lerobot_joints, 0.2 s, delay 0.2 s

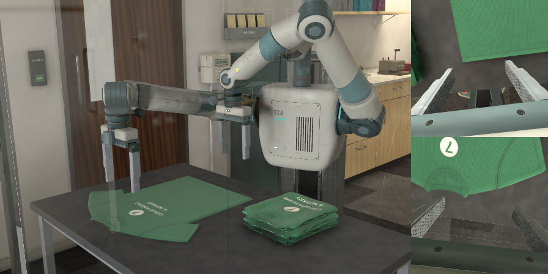R joints 104 39 -94 74 99 -98 -126, 707 -316 159, 0 0 -100, 31 95 0, 128. L joints 143 -11 -105 114 139 -54 81, 298 -154 166, -2 2 -100, -31 -95 -1, 96. Torso joints 546. Base. Camera 1732 561 610, -84 -49 -23, -50 87 -2
{"right_j1.pos": 104.5, "right_j2.pos": 39.0, "right_j3.pos": -93.7, "right_j4.pos": 74.5, "right_j5.pos": 99.3, "right_j6.pos": -97.8, "right_j7.pos": -126.0, "right_grip.pos": 100, "left_j1.pos": 142.9, "left_j2.pos": -10.7, "left_j3.pos": -105.4, "left_j4.pos": 113.8, "left_j5.pos": 138.9, "left_j6.pos": -54.3, "left_j7.pos": 81.3, "left_grip.pos": 75, "t1.pos": 545.6, "forward.pos": 0.0, "left.pos": 0.0, "turn_left.pos": 0.0}

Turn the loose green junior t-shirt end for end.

{"right_j1.pos": 104.5, "right_j2.pos": 39.0, "right_j3.pos": -93.7, "right_j4.pos": 74.5, "right_j5.pos": 99.3, "right_j6.pos": -97.8, "right_j7.pos": -126.0, "right_grip.pos": 100, "left_j1.pos": 140.7, "left_j2.pos": -14.8, "left_j3.pos": -104.5, "left_j4.pos": 114.0, "left_j5.pos": 133.8, "left_j6.pos": -51.5, "left_j7.pos": 87.9, "left_grip.pos": 75, "t1.pos": 545.8, "forward.pos": 0.0, "left.pos": 0.0, "turn_left.pos": 0.0}
